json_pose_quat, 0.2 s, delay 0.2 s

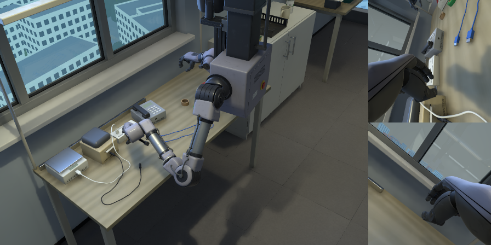R 499 -310 197, 50 0 -87, 87 0 50, 28, tips 15 25 124, 22 68 126, 5 68 125, -11 40 66, -27 38 60. L 468 298 101, 51 6 -86, -36 92 -16, 25, tips 15 -27 124, 22 -67 125, 5 -67 125, -11 -40 66, -27 -38 60. Base. Camera -564 1360 1339, 43 -66 -62, -86 -52 -4
{"right": {"position": [0.499, -0.310, 0.197], "rotation": [0.183, 0.684, 0.683, 0.180], "gripper": 0.028, "thumb": [0.015, 0.025, 0.124], "index": [0.022, 0.068, 0.126], "middle": [0.005, 0.068, 0.125], "ring": [-0.011, 0.040, 0.066], "little": [-0.027, 0.038, 0.060]}, "left": {"position": [0.468, 0.298, 0.101], "rotation": [0.267, -0.201, 0.942, -0.027], "gripper": 0.025, "thumb": [0.015, -0.027, 0.124], "index": [0.022, -0.067, 0.125], "middle": [0.005, -0.067, 0.125], "ring": [-0.011, -0.040, 0.066], "little": [-0.027, -0.038, 0.060]}, "base": [0.000, 0.000, 0.000]}

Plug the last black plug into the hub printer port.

{"right": {"rotation": [0.182, 0.685, 0.682, 0.180], "index": [0.022, 0.069, 0.126], "little": [-0.027, 0.037, 0.060]}, "left": {"position": [0.426, 0.328, 0.093], "rotation": [0.095, -0.466, 0.880, 0.019], "gripper": 0.026, "thumb": [0.015, -0.026, 0.124], "little": [-0.027, -0.038, 0.059]}}
